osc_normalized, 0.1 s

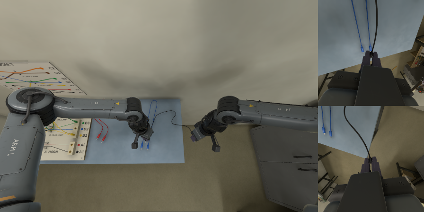R 311 -186 160, -17 17 -97, 42 -88 -23, 10. L 319 71 102, -21 -11 -97, -41 -89 19, 10. Base. Head 0 69. Camera 216 0 861, 36 0 -93, 0 -100 0

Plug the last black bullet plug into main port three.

[-0.014, -0.009, 0.057, 0.091, -0.110, 0.080, 0.99, -0.009, 0.064, 0.082, -0.112, -0.117, -0.093, 0.99, 0.000, 0.000, 0.000, 0.000, 0.000]
